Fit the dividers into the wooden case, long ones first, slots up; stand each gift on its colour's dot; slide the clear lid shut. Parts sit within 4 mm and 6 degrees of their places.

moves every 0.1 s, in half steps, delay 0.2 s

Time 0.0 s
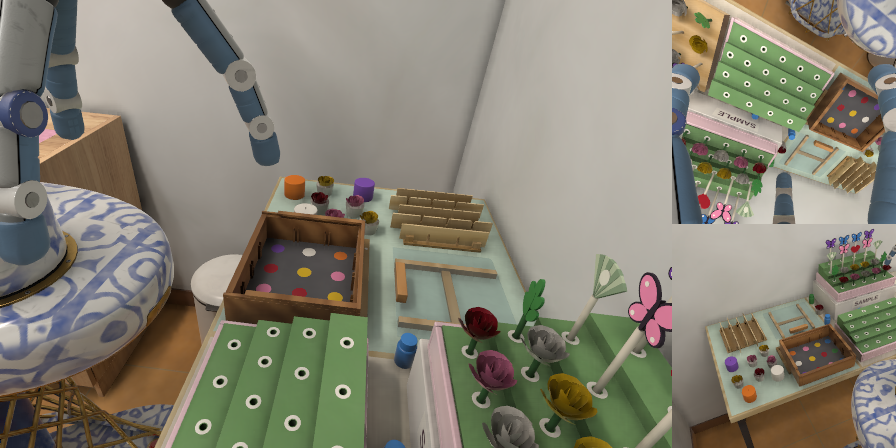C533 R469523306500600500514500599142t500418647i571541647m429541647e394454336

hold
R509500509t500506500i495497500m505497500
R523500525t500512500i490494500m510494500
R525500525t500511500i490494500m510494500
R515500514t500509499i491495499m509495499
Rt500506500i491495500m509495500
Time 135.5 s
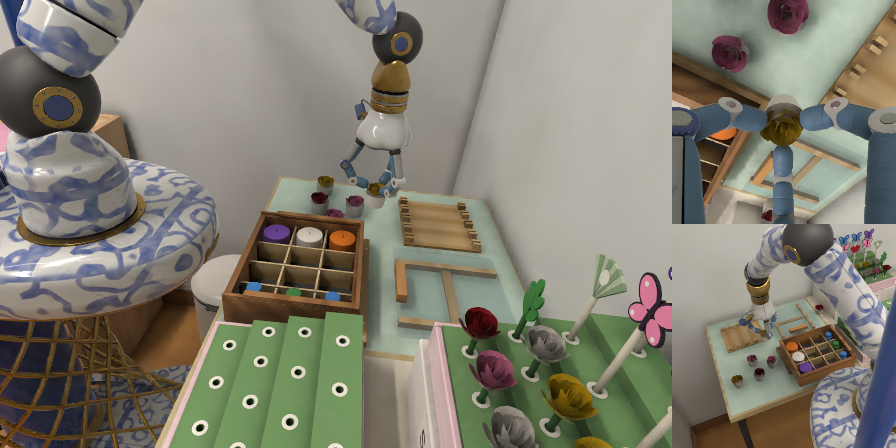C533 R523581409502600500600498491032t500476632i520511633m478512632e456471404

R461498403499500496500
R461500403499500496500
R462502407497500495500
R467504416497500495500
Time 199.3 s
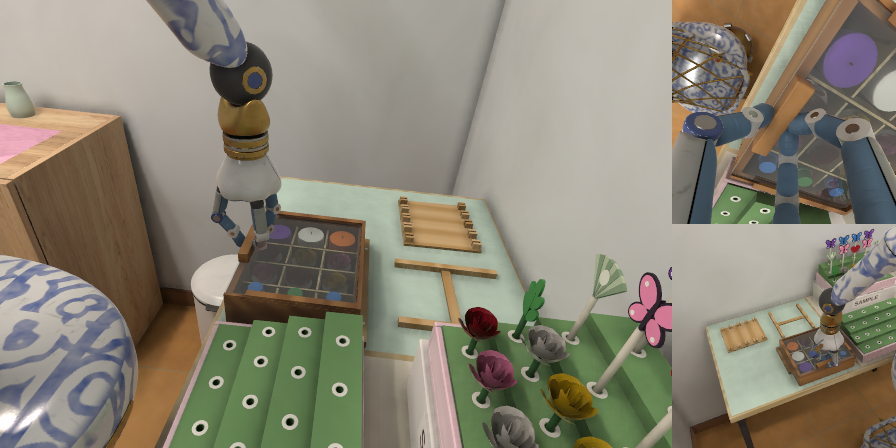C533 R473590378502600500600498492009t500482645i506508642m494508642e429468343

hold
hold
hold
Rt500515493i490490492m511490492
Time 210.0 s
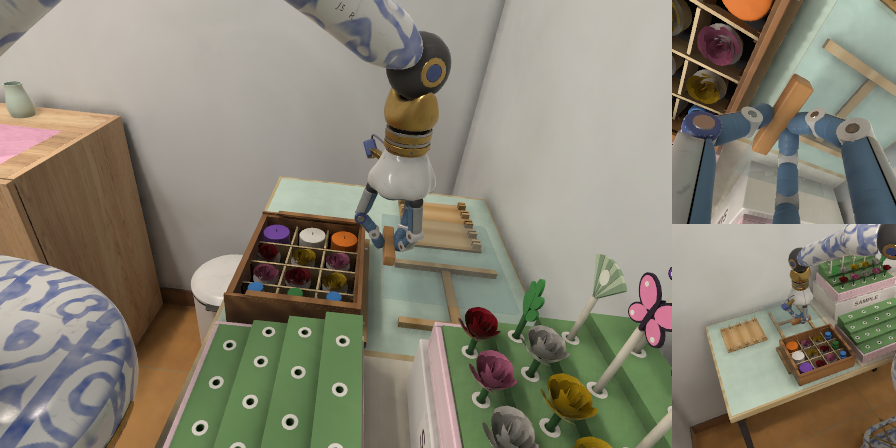C533 R529583372504600499599496491009t500482645i506508642m494508642e456485347

R512548500
R502526500
R500510500
hold
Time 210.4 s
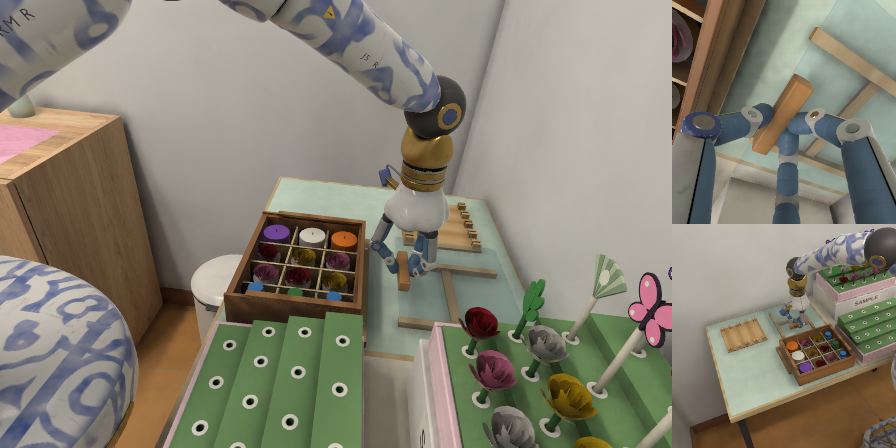C533 R534594372504600499599496491009t500482645i506508642m494508642e463494348

hold
R498504500
R498510500
R500512500
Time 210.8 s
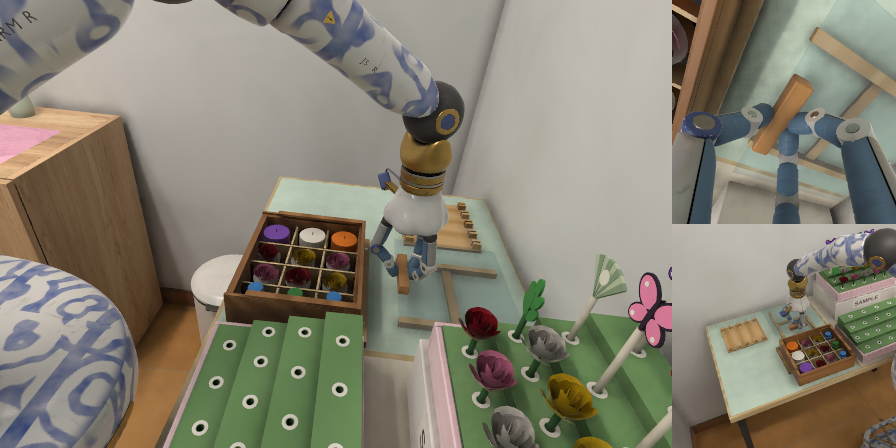C533 R534595372505600499599495491009t500482645i506508642m494508642e463495348

R500512500
R500514500
R500514500t500516492i487489490m513489490
R500508500t500506498i495496497m504496497
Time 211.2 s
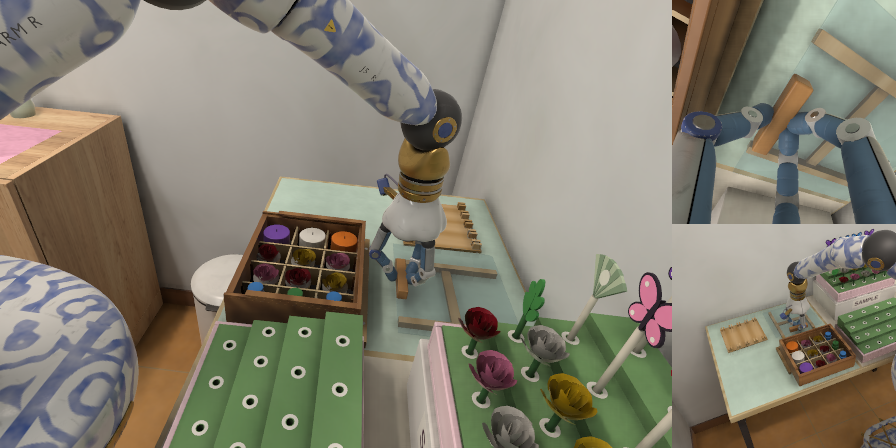C533 R534598372505600499599495491009t500482645i506508642m494508642e464496348

Rt500499500i501500500m499500500
Rt500499500i501501500m499501500
Rt500498500i501500500m499500500
Rt500498500i502501500m498501500
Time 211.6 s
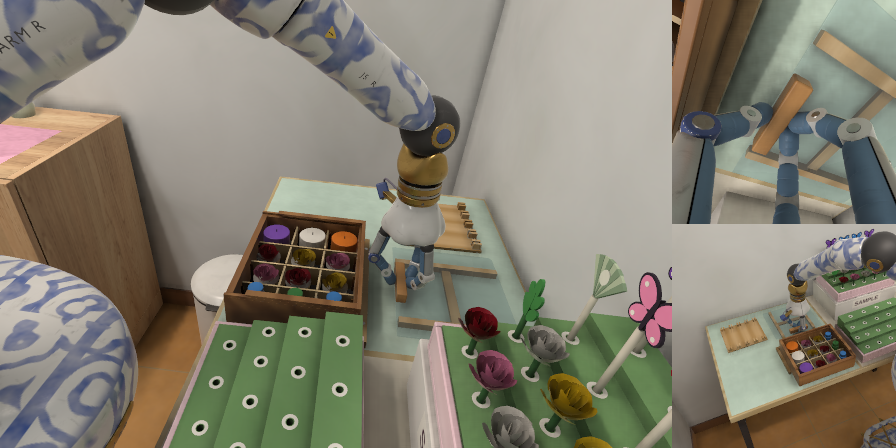C533 R534599372505600499599495491012t500481646i507509642m494509643e464497349

Rt500494500i508503501m492503501
Rt500492501i514505503m485505503
Rt500495500i514504503m486504503
Rt500498501i509502503m490502503
R500496500
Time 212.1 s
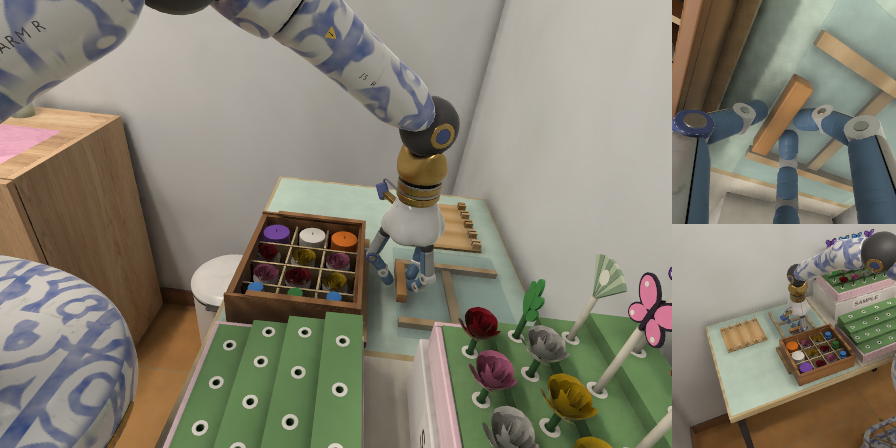C533 R534600372505600499599495491026t500474646i514512644m486512644e464497349

R500486500i502500501
R500472500
R500464498m499500500
R500462498i501500500
